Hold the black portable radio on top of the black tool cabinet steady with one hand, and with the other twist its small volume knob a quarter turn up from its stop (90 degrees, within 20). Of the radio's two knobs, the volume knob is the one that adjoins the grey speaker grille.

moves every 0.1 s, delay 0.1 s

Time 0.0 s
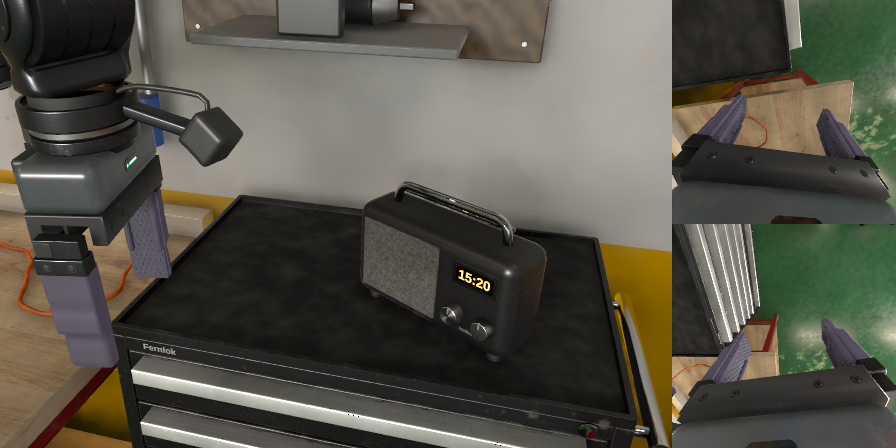C527 R461570345504600503490504401094e408475296 L416595437505600495444499417094e325546448

hold
R499500499 L500500499
R498500497 L500500498 B500501502
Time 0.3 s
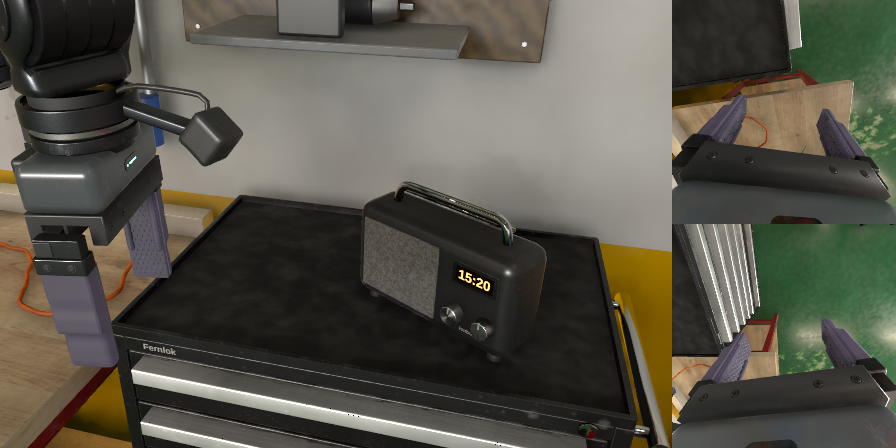C527 R461570345504600503490504401094e408475296 L416595437505600495444499417094e325546448

R498500494500501500500 L500500496500501500500 B501502504
R497500492500502500500 L500500494500502500500 B502503506
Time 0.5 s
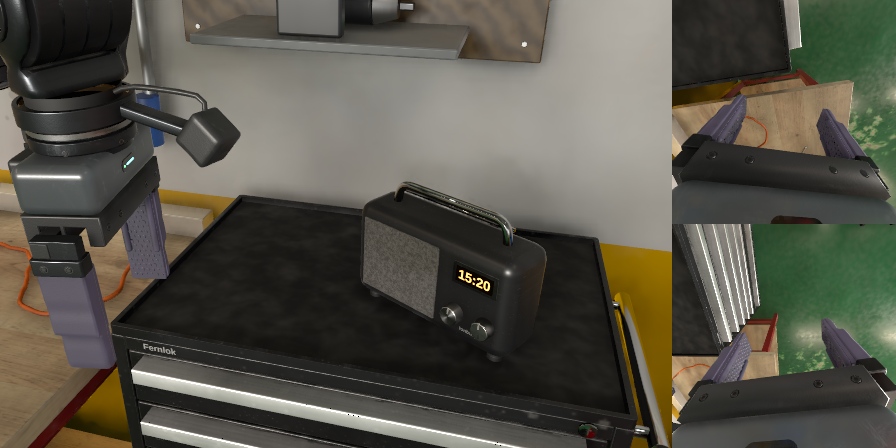C527 R460570344504600503490504401094e408475296 L416595436505600495444499417094e325546448

R495500489500502500500 L500500491500502500500 B502504508
R493500487500502500500 L500500490500502500500 B502505511
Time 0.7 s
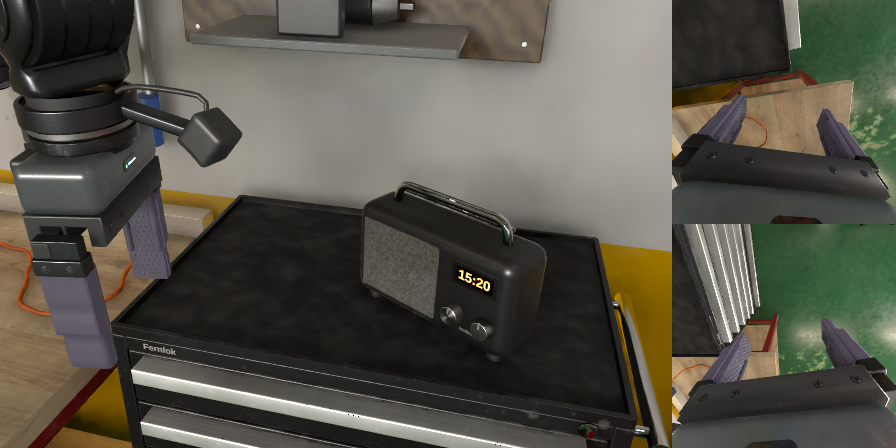C527 R461570344504600503489504401094e409475295 L416595436505600495443499418094e325546450

R492500486500502500500 L500500489500502500500 B503505512
R491500483500503500500 L501500487500503500500 B503506513
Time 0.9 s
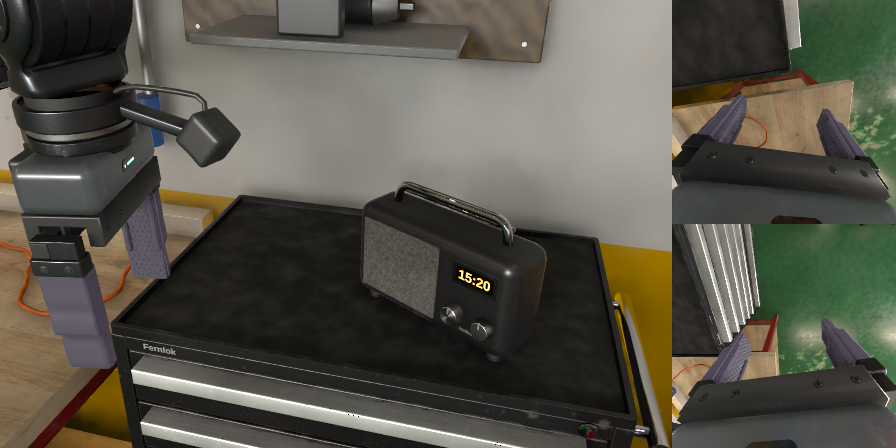C527 R461570345504600503490504401094e410475294 L416595436505600495444499417094e325546452

R490500480500503500500 L501500485500503500500 B504507515
R489500479500503500500 L500500485500503500500 B504508517
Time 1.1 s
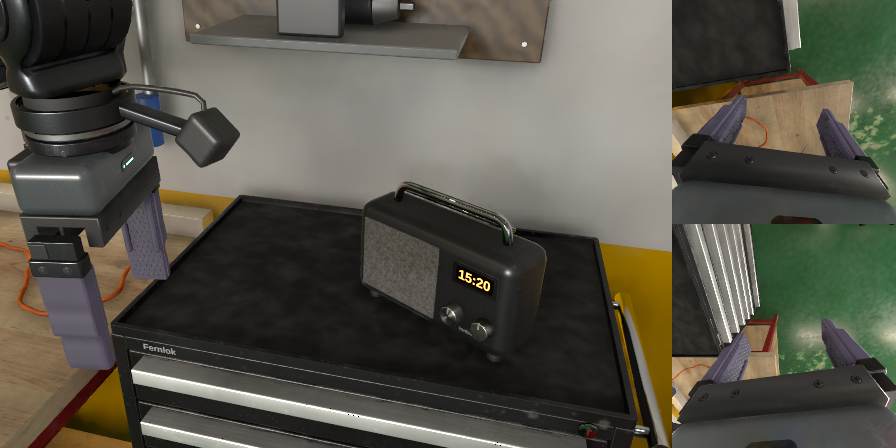C527 R460570344504600503489504401094e411475292 L417595436505600495443499418094e326546455

R489500477500504500500 L500499483500504500500 B504508518
R487500476500504500500 L499500481500504500500 B504509519
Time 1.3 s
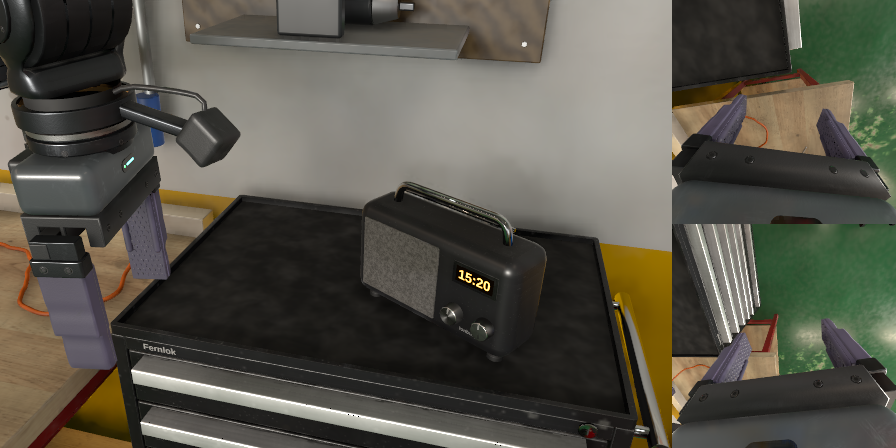C527 R461570344504600503490504401094e413475291 L417595436505600495444499417094e327547458

R486500475500504500500 L500500480499504500500 B505509521
R487500474500504500500 L501500480499504500500 B505510522
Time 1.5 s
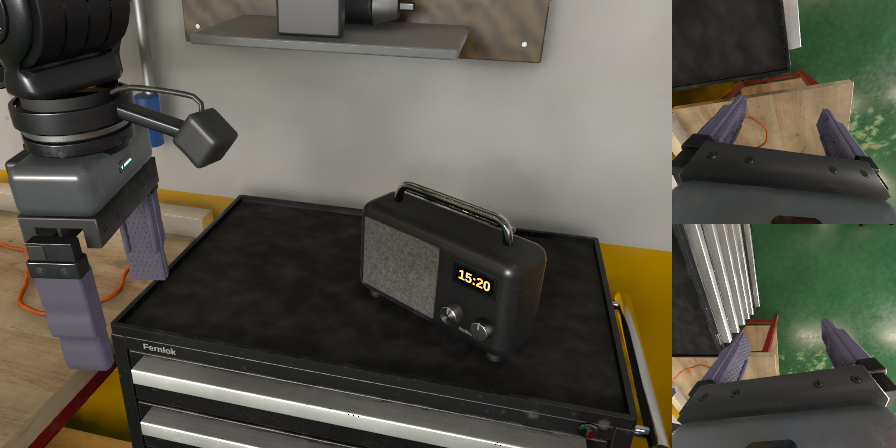C527 R460570344504600503489504401094e414475289 L416595436505600495444499417094e327547462

R486500471500505501500 L500500478500505500500 B505510522
R485500472500505501500 L499500479500505500500 B505510522
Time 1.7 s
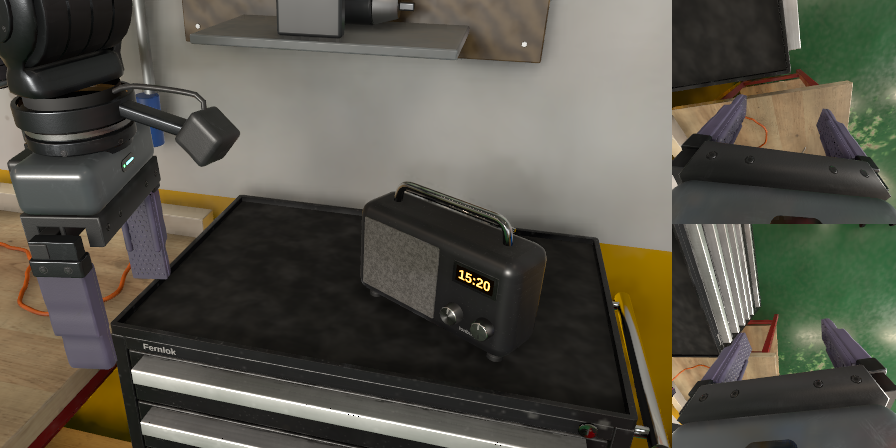C527 R461570344504600503490504401094e416475288 L417595436505600495444499417094e328547464

R485500471500504500500 L500500478500504500500 B505511523
R485500470500504500500 L500500478500504500500 B505511523
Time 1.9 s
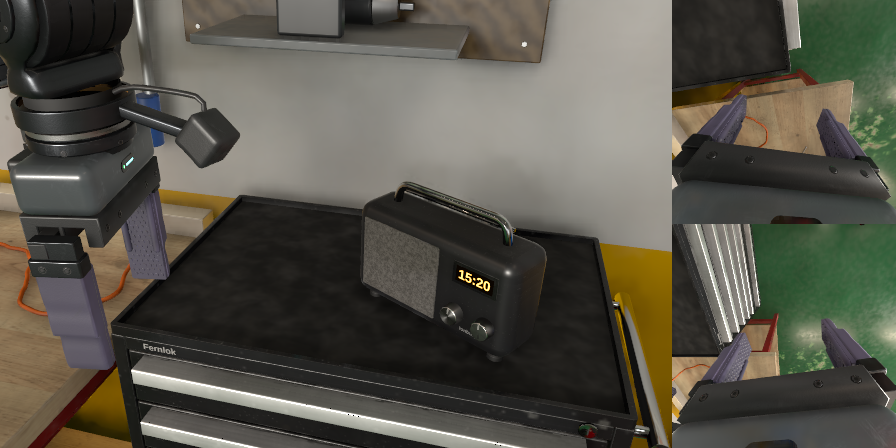C527 R460570344504600503489504401094e418475287 L416595436505600495444499417094e329548468

R484501471500505500500e482496475 L500500478500505500500 B505511523
R484500471500505500500 L500500477499505500500 B506511523
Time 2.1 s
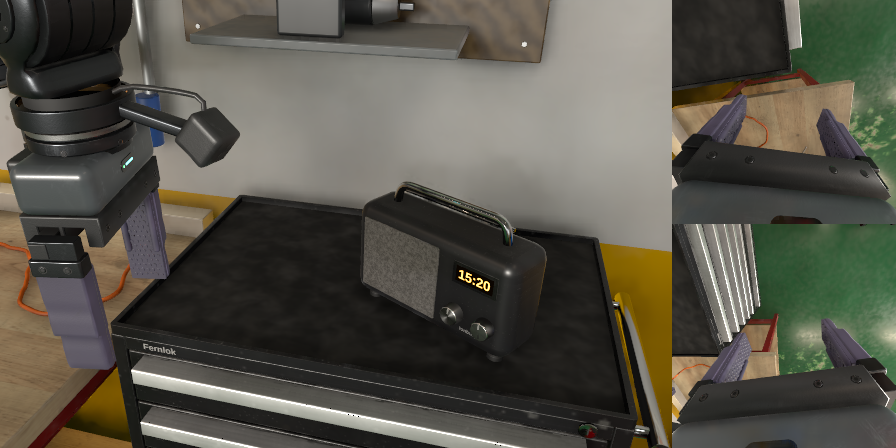C527 R460570344504600503490504401094e419475286 L416595436505600495444499417094e331548472

R486500472500505500500 L500500478499505500500 B506510523
R486500472500504500500 L500500479500505500500 B505510522
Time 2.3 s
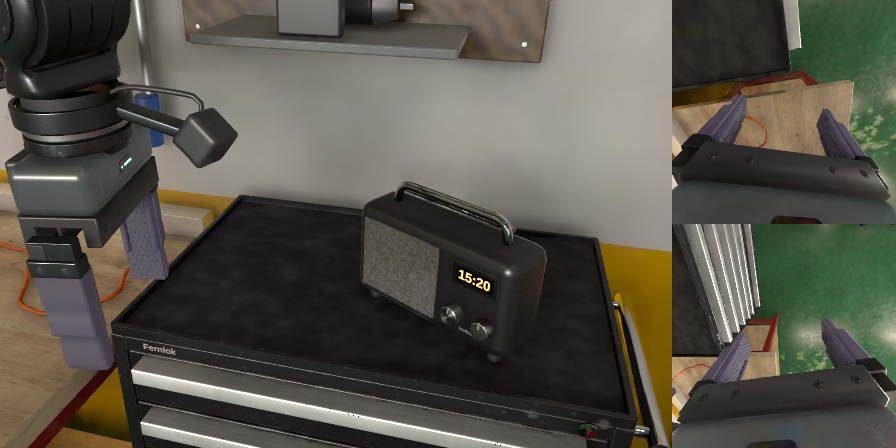C527 R460570344504600504489504401094e420474285 L417595436505600495443499418094e332549475

R485500472500504500500 L499500479500504500500 B505510522
R486500474500504500500 L500500481500504500500 B505510521
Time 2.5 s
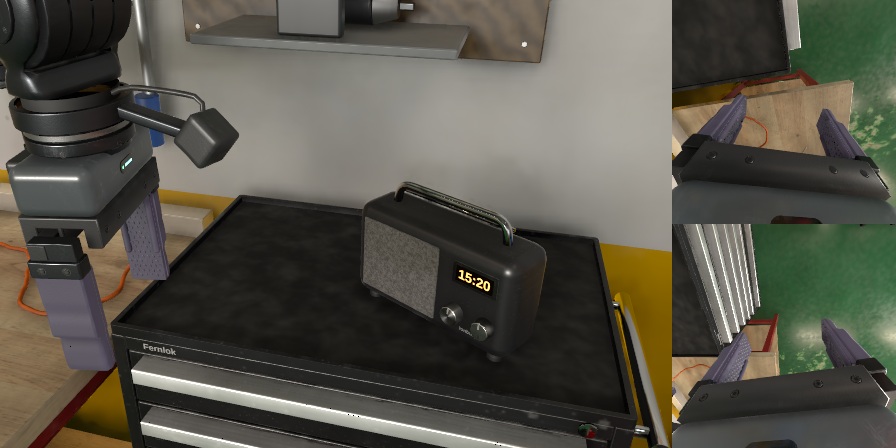C527 R460570344504600504489504401094e421474285 L417595436505600495443499418094e333550477

R488500475500504501500 L501500481500504500500 B504509520
R488500477500504501500 L500500482500504500500 B504508518
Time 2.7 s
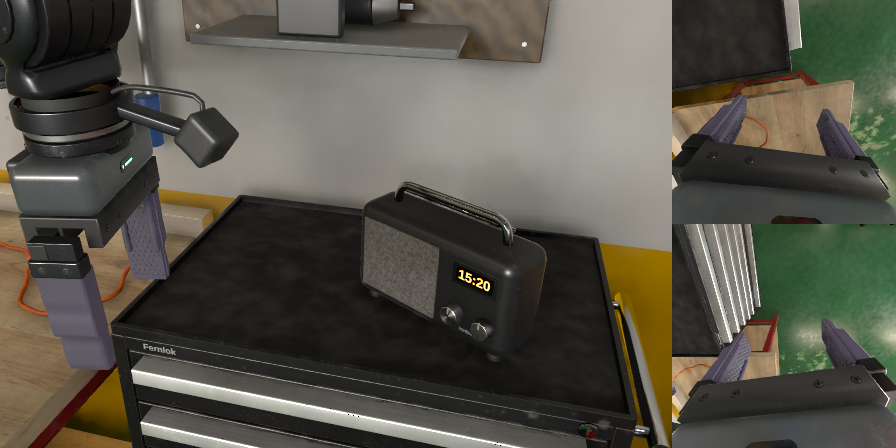C527 R461570344504600504490504401094e422474284 L417595436505600495443499418094e334550480

R488500478500503500500 L499500483500504500500 B504508517
R490500480500503500500 L500500485499503500500 B504507516
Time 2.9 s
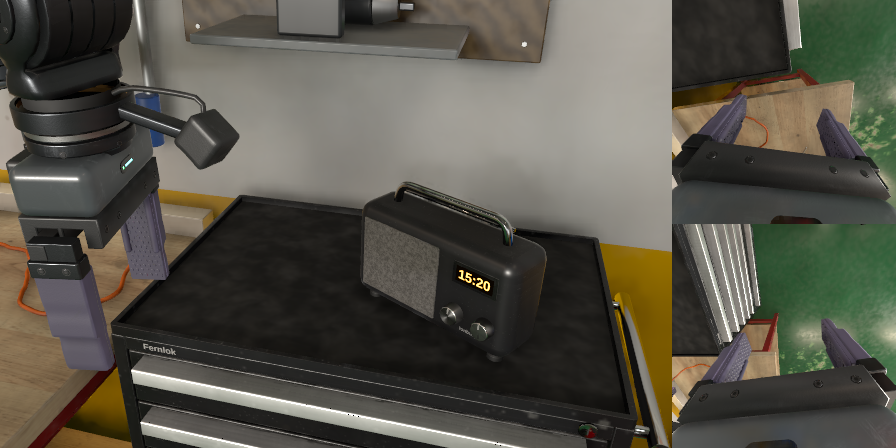C527 R460570344504600504489504401094e422474284 L417595436505600495443499418094e335551482

R491500483500503500500 L500500487499502501500 B503506514
R492500484499503500500 L500499487500503500500 B503506512
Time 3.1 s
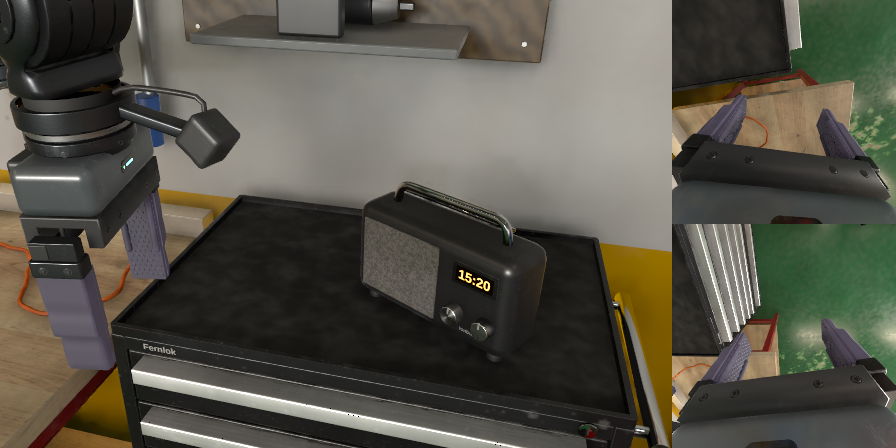C527 R460570344504600504490504401094e422473284 L416595436505600495444499417094e335551483

R493500486 L500499489 B503505511
R494500490500502500500 L500500492500502500500 B502504509
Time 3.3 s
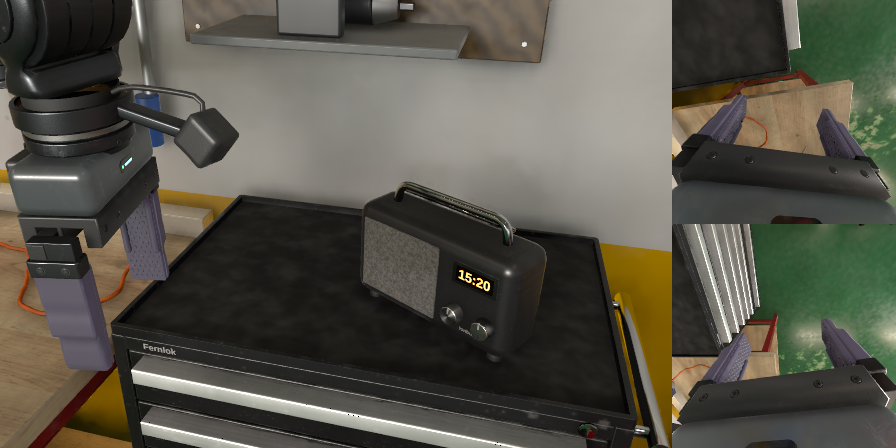C527 R460570344504600503489503401094e422473285 L417595436505600495443499418094e336551483

R496500491 L500500493 B501503507
R497500494 L499500495 B501503505
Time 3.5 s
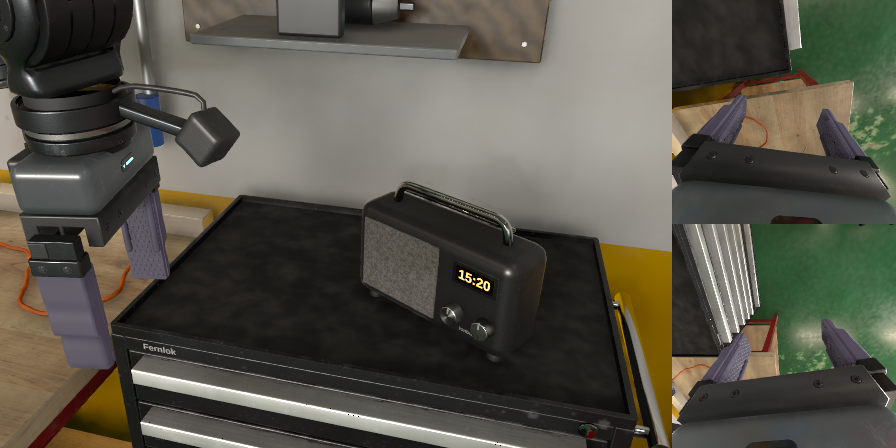C527 R460570344504600503489503401094e422473285 L417595436505600495443499418094e337552484

R498500496 L500500498 B501502503
hold
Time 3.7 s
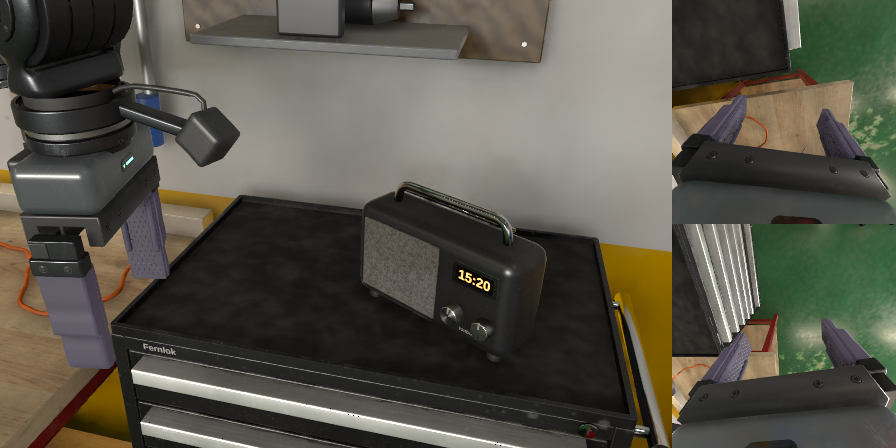C527 R460570344504600503490504401094e422473285 L416595436505600495444499417094e337552485

L500500499
hold
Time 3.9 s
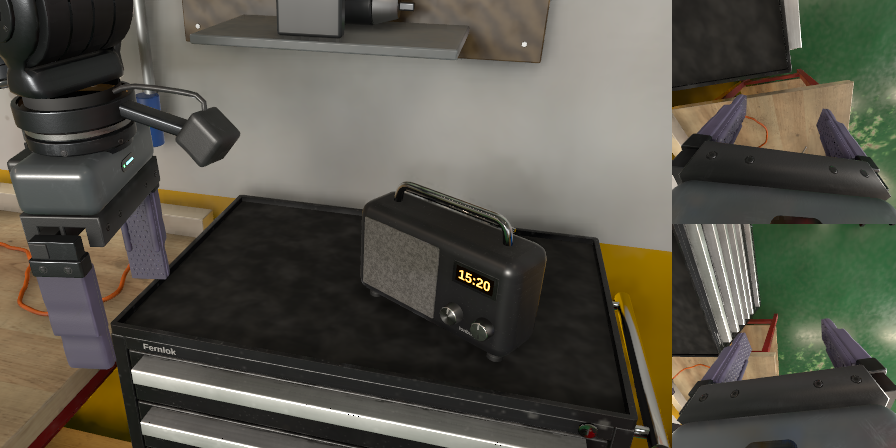C527 R460570344504600503490503401094e422473285 L416595436505600495444499417094e337552485

hold
R501500501500499499460 L502499500500500500460
R508500507502495496460 L511494501500501498460
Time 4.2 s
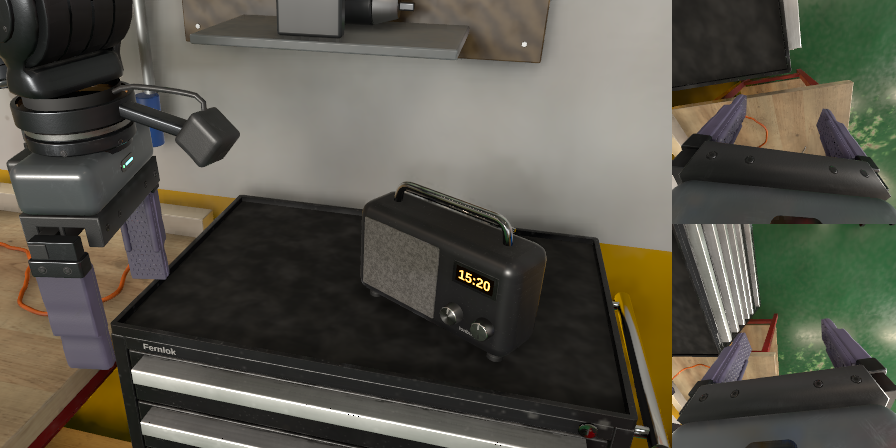C527 R460570344504600503490504401094e422473285 L416595436505600495444499417094e337552485

R516501515504491493460 L523487502500502496460e519502503
R525502524506484487500 L538477502501503492500e531503503
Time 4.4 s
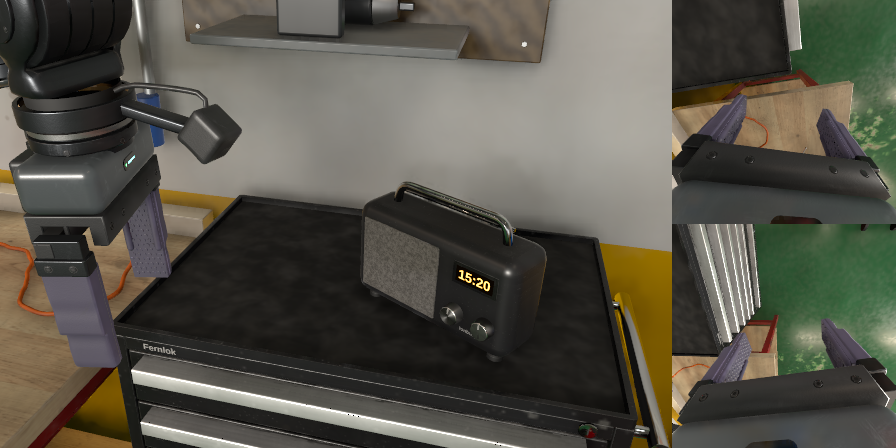C527 R462570345506600505493505400094e422473285 L418593436506600495443499418094e338552484

R532503531507479481460 L549469503502505489460e536502499
R532502531506477478469 L552464503502506489461e537501497
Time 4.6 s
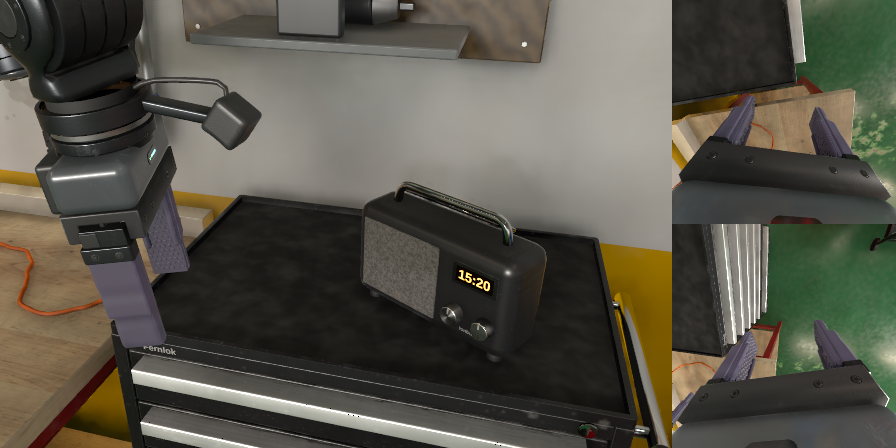C527 R467571351515598510506509401069e422474286 L427589437512599495442503419066e345553485

R530500530505477476500 L553461503502505488500
R529499528503478475500 L552461502502505487500
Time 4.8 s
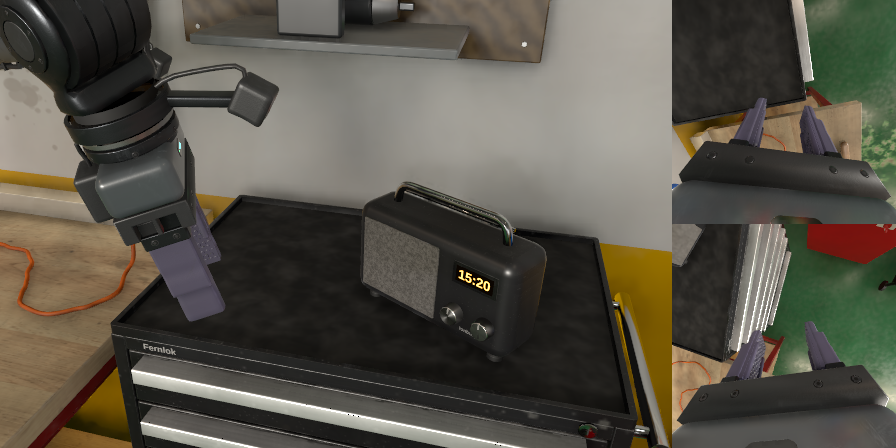C527 R474572358528594518525511404054e422476286 L438581438520598496438510422039e353553484

R528499527502479474500 L551461502502506487500
R528499527501480473500 L551460502503506487500
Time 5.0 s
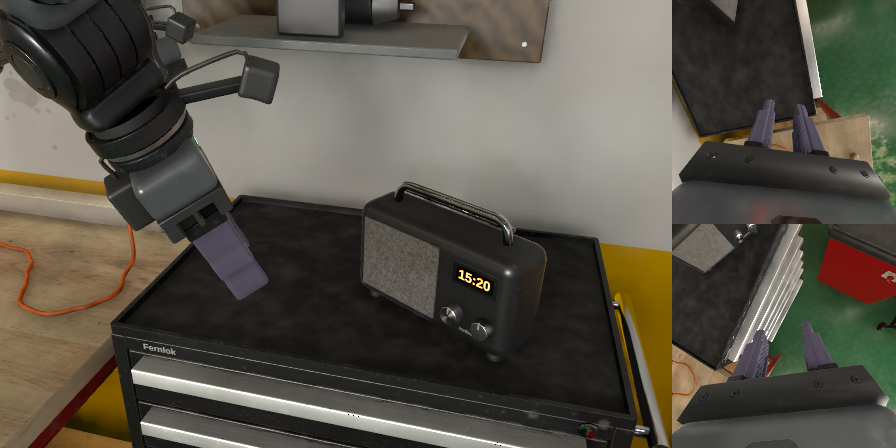C527 R481571364541587526543507410038e421478285 L450572438530595497437517424027e362552484

R527499526499481473500 L550459502503505486500
R528498526497482472500e508515510 L551459503503505486500
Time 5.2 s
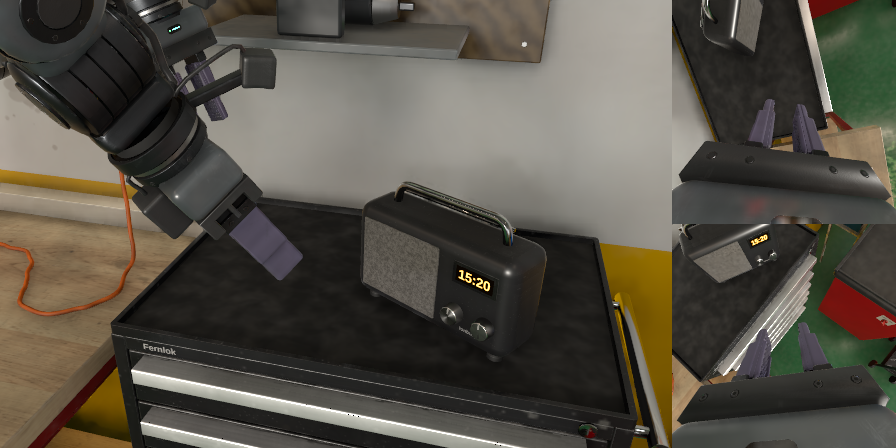C527 R487571370553578534557497418038e421481285 L461563438539592497435525428027e371551482

R528498526496484471500e512518515 L552460502504506486500
R529498526495486470500e514523520 L553461502505505486500
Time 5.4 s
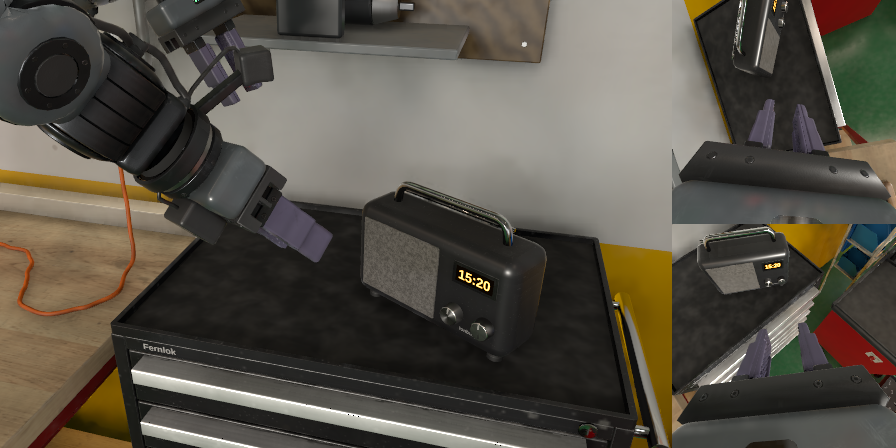C527 R493571376563567540565482426038e423485288 L473554439548588497436534431027e378548482

R529498527495487469500e517527527 L553462502505505486500
R532499529494489469500e519529534 L555465502505505485500
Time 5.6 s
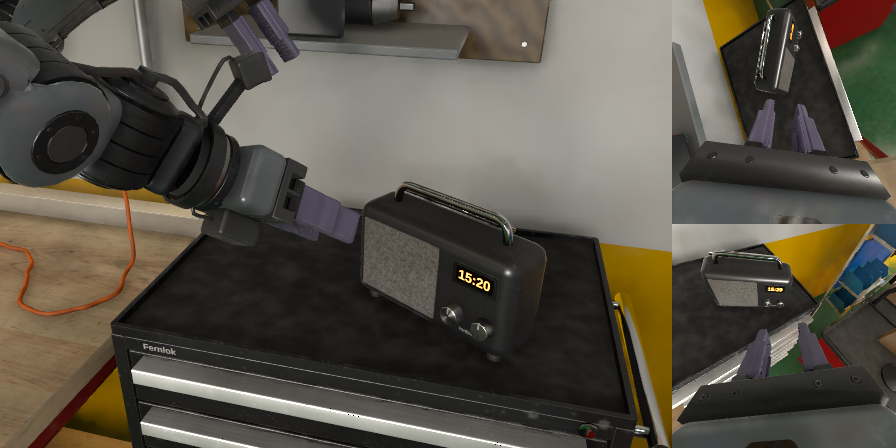C527 R500570382572553545567465435038e426489292 L485545439557582499437543435027e387545481

R534500530493491470500e520531541 L556470501505505485500
R534502529495494477500 L553479502505504488500
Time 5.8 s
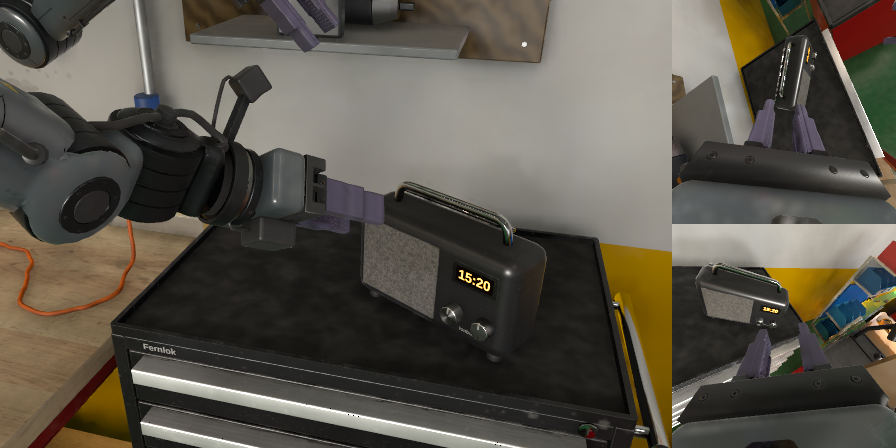C527 R507570388578538549562446443038e430495299 L497537439566575499440552440027e394541480

R532503526497498486500 L548490501503502491500
R525503519 L535500500501501495500
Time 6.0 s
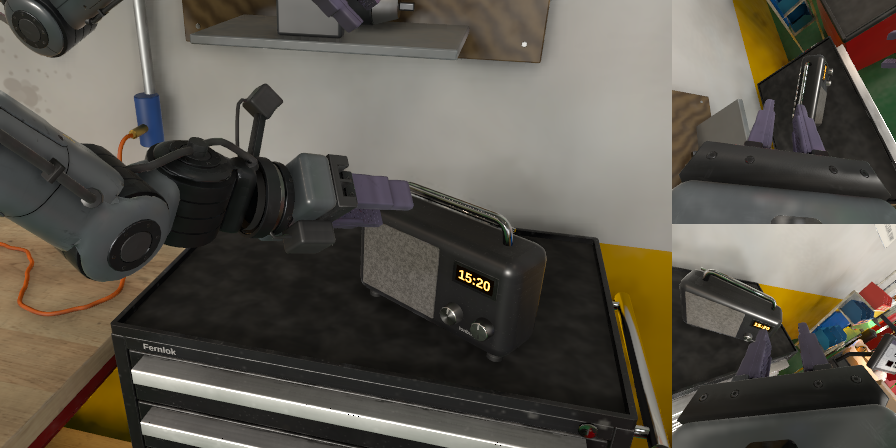C527 R515571394582525552554433448038e434502308 L509532440573569500443560444027e400537479

R516504512 L520507500
R508503504500500500500 L508507500
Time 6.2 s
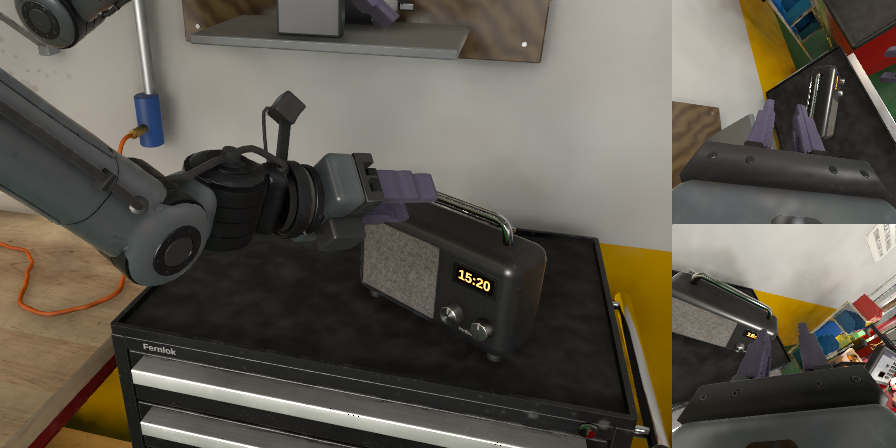C527 R521571399583521552550430449038e436505315 L518531440575566500445563445027e404534477

hold
L500501500
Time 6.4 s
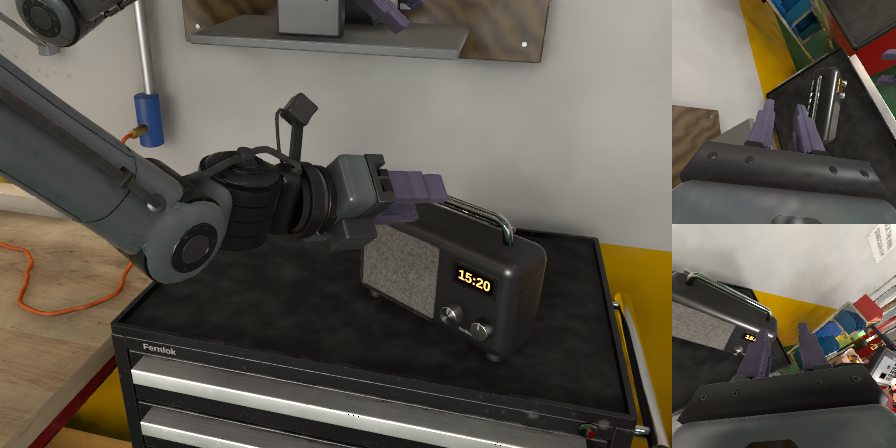C527 R522572400583522552550430449038e437506317 L520532440575566500445563445027e405534476

L500501500
hold
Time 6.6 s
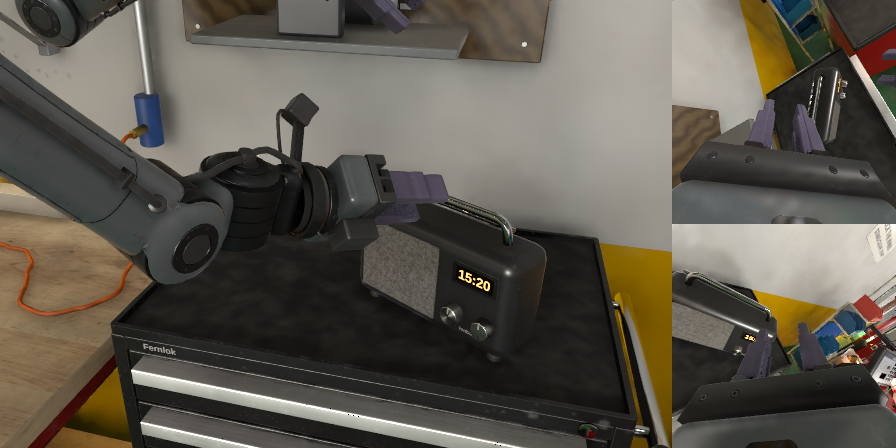C527 R523572400583521552550430449038e437506317 L520532440576566500445563445027e405534476

R500503501e501501501 L500503500e501502503
R500508501e501507501 L500509500e501508503
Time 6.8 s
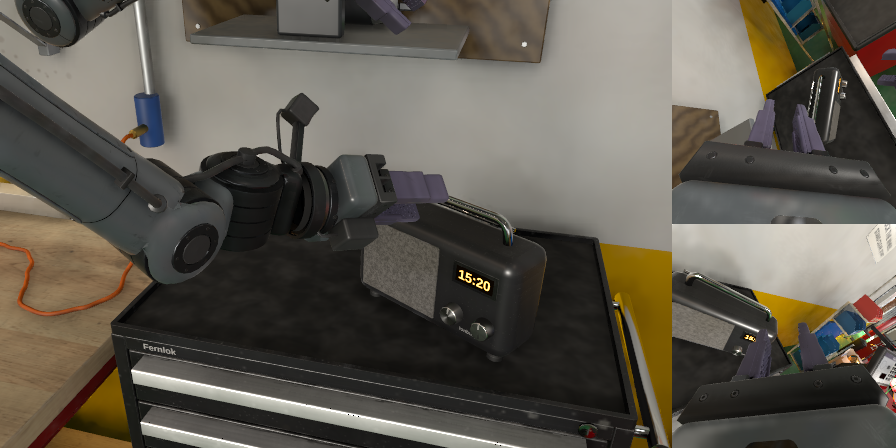C527 R523572400583521552550430449038e437505317 L520533440576566500445563445027e405534476

R500514500e500514500 L500514501e500514501
R499519499e500518500 L499519500e500518500
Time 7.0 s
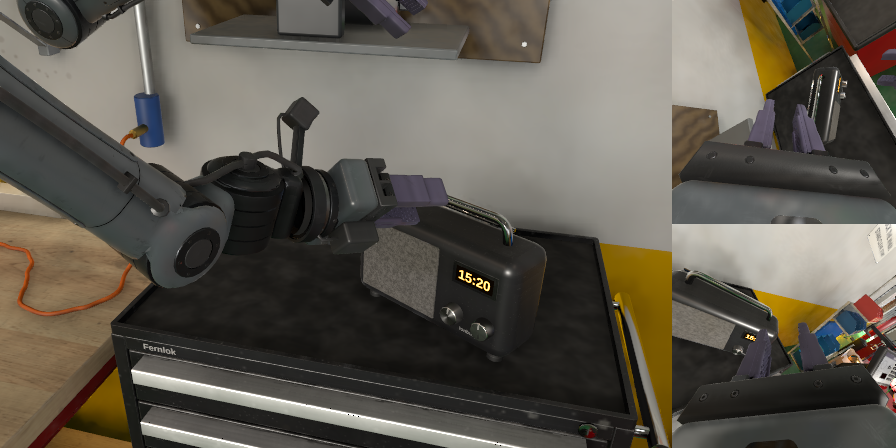C527 R523574401583521552550430449038e437507317 L520534440576566500445563445027e405535477

R500524500e500522502 L500523499e499521500
R500525501e500523502 L500524500e499522500
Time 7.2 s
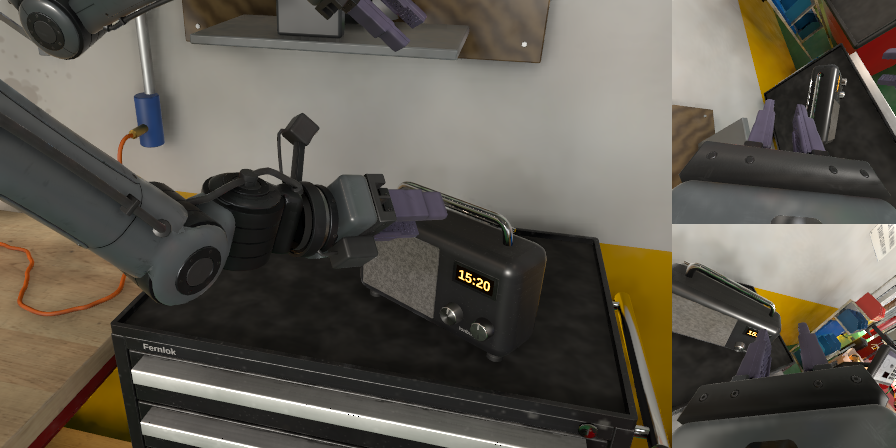C527 R522578400583521552550430449038e437511317 L520539440575566500445563445027e405539477

R500523500e499522500 L500523500e499522500
R500521499e499521499 L500521500e500521500
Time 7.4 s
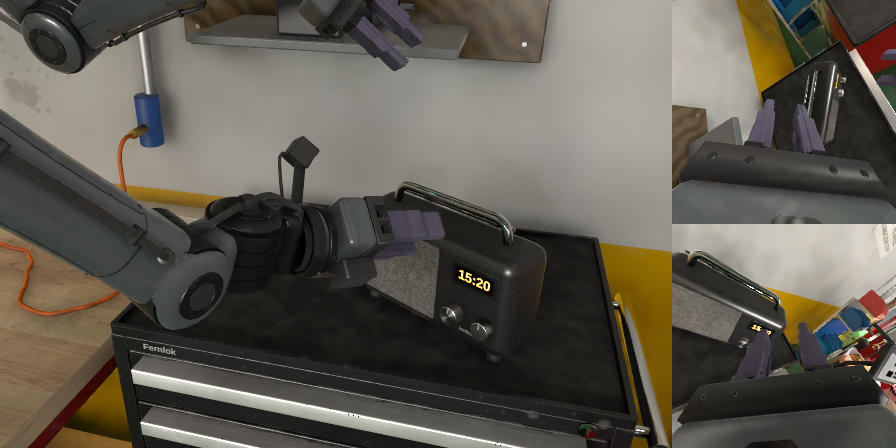C527 R523584401583521552550430449038e437516318 L520544440575566500445563445027e404544477

R500520499e500520499 L500520500e500520500
R500520500e500520500 L500520500e500520500
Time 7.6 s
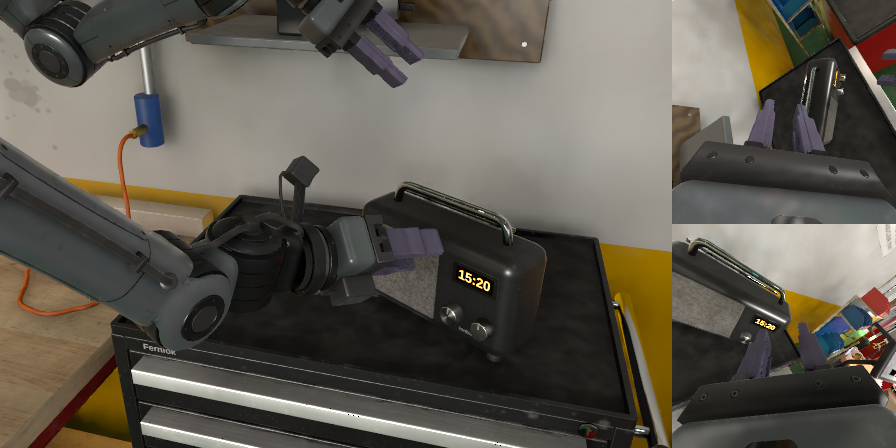C527 R523589400583521552550430449038e437521318 L520549440575566500445563445027e404549477

R500520500e500520500 L500520500e500520500
R500521500e500520500 L500520500e500520500
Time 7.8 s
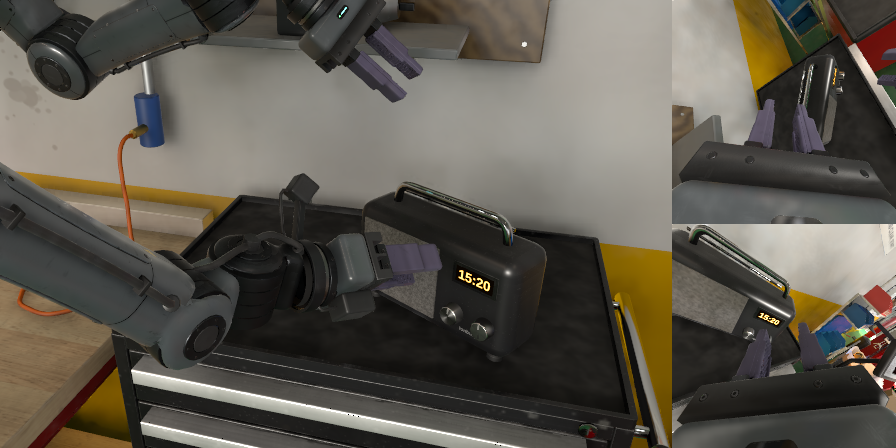C527 R523593400583521552550430449038e437526318 L520554440576566500445563445027e404554477

R500521500e500520500 L500520500e500520500
R500520500e500520499 L500520500e500520500
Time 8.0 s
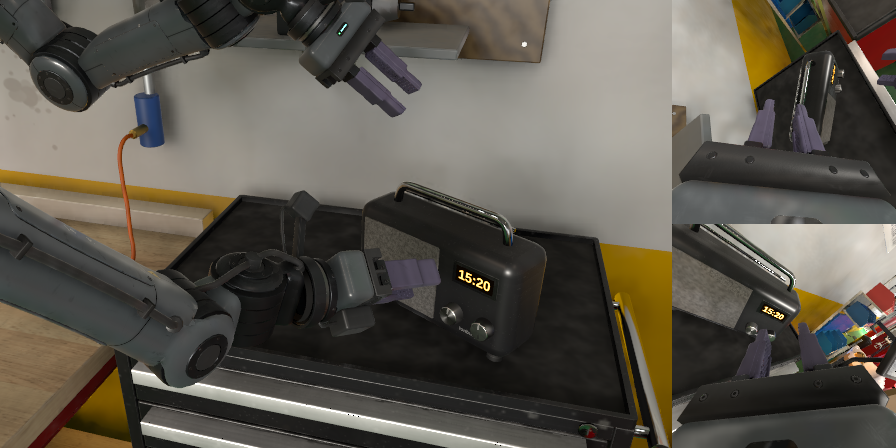C527 R523598400583521552550430449038e437530318 L520559440575566500445563445027e404558477

R500518500e500519499 L500519500e500520500
R500519500e500519499 L500519500e500520500
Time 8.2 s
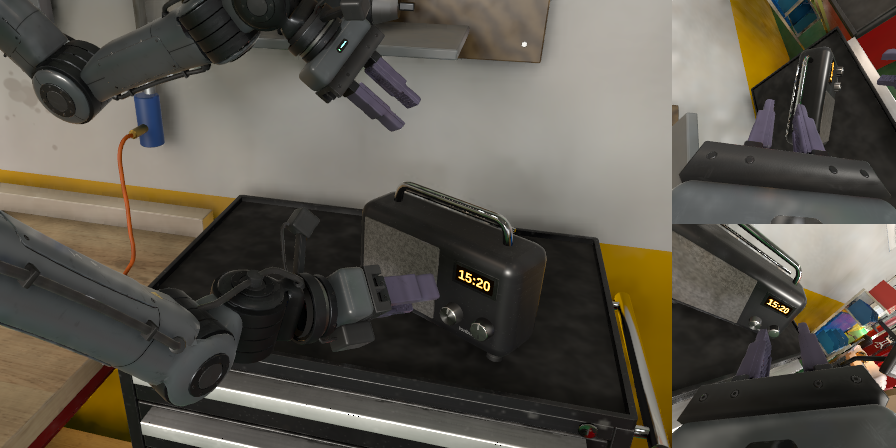C527 R523602400583521552550430449038e437535318 L520563440575566500445563445027e404563477

R500520500e500520500 L500520500e500520500
R500520500e500520500 L500519500e500520500
